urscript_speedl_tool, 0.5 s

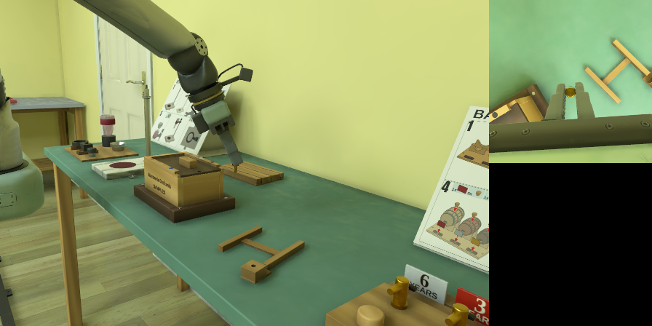R -13 184 773, 42 90 8, 19 0 -98, 13. Camera 332, 1 24 97, 100 -3 0

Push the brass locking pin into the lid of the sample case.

speedl(in_tool([-0.106, -0.151, -0.046, 0.03, 0.00, -0.10]), a=5)
rq_move(255)
